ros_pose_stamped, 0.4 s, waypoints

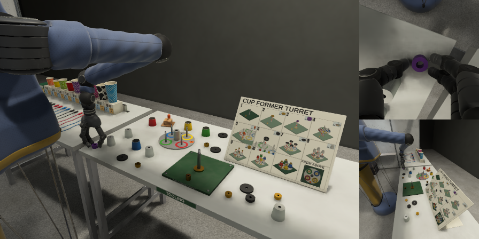R 499 152 26, 0 0 -100, -26 97 0, 38, tips 0 -31 176, 15 30 178, -15 30 178. Base. Camera -248 -944 710, 75 53 -40, 57 -82 -2
pose: {position: {x: 0.4991, y: 0.1522, z: 0.0256}, orientation: {x: 0.131, y: -0.991, z: -0.002, w: 0.002}}
gripper: {position: 0.0382}
thumb: {thumb_x: 0.0000, thumb_y: -0.0310, thumb_z: 0.1762}
index: {index_x: 0.0152, index_y: 0.0298, index_z: 0.1784}
middle: {middle_x: -0.0152, middle_y: 0.0297, middle_z: 0.1778}
base: {forward: 0.0000, left: 0.0000, turn_left: 0.000}

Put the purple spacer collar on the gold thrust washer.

pose: {position: {x: 0.4994, y: 0.1516, z: 0.0247}, orientation: {x: 0.130, y: -0.991, z: -0.002, w: 0.001}}
gripper: {position: 0.0300}
thumb: {thumb_x: 0.0000, thumb_y: -0.0270, thumb_z: 0.1762}
index: {index_x: 0.0152, index_y: 0.0238, index_z: 0.1774}
middle: {middle_x: -0.0152, middle_y: 0.0257, middle_z: 0.1778}
base: {forward: -0.0001, left: 0.0001, turn_left: 0.000}
